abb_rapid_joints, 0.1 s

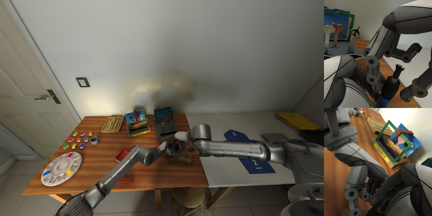R joints 32 63 -60 130 34 -54 41, 519 -198 120, -1 0 -100, 79 61 -1, 26, tips 15 30 134, 25 72 135, 7 72 135, -11 44 71. L joints 28 13 -45 83 -134 35 -136, 522 -192 72, -20 -76 -62, -97 26 0, 3, tips 16 -37 133, 18 -65 135, 7 -48 67, -11 -47 60. Torso joints 791. Base. Camera 140 -20 726, 79 -16 -59, -19 -98 0
T_ROB_R: MoveAbsJ [32.3,63.3,-60.3,129.5,34.3,-53.7,40.6], vmax, fine, tool0;
T_ROB_R: g_MoveTo 26.3;
T_ROB_R: Set_thumb [15.1,29.6,133.9];
T_ROB_R: Set_index [25.4,71.7,135.4];
T_ROB_R: Set_middle [7.0,72.4,135.1];
T_ROB_R: Set_ring [-11.0,43.6,70.8];
T_ROB_L: MoveAbsJ [28.2,12.6,-44.9,83.4,-133.7,34.9,-135.8], vmax, fine, tool0;
T_ROB_L: g_MoveTo 3.2;
T_ROB_L: Set_thumb [16.4,-37.1,133.4];
T_ROB_L: Set_index [17.6,-64.6,134.8];
T_ROB_L: Set_middle [7.3,-48.4,67.3];
T_ROB_L: Set_ring [-10.7,-46.8,60.3];
Set_torso [791.1];
Set_base [0.0,0.0,0.0];

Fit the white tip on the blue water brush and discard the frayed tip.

T_ROB_R: MoveAbsJ [26.9,55.6,-56.7,131.6,18.7,-72.3,62.0], vmax, fine, tool0;
T_ROB_R: g_MoveTo 23.2;
T_ROB_R: Set_thumb [15.1,31.6,133.9];
T_ROB_R: Set_index [25.4,68.7,135.4];
T_ROB_R: Set_middle [7.0,69.4,135.1];
T_ROB_R: Set_ring [-11.0,43.1,70.2];
T_ROB_L: MoveAbsJ [28.3,12.6,-44.9,83.3,-133.6,34.7,-135.8], vmax, fine, tool0;
T_ROB_L: g_MoveTo 0.0;
T_ROB_L: Set_thumb [17.5,-75.4,114.3];
T_ROB_L: Set_index [25.8,-23.0,110.0];
T_ROB_L: Set_middle [7.2,-48.4,67.3];
T_ROB_L: Set_ring [-10.7,-46.9,60.3];
Set_base [0.1,0.1,0.0];
